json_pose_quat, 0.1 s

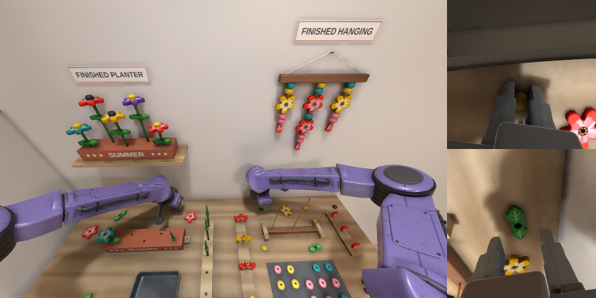R 468 -287 48, 7 -34 -94, 98 -14 12, 42. L 561 103 17, 25 -12 -96, -44 -90 0, 17. Base. Camera 135 -20 642, 78 -18 -60, -22 -97 0
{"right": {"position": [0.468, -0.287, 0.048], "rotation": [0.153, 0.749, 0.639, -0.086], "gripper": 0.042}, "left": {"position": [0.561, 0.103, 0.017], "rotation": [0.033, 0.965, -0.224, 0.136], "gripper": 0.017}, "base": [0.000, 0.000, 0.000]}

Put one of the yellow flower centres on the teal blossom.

{"left": {"position": [0.555, 0.108, 0.027], "gripper": 0.000}}
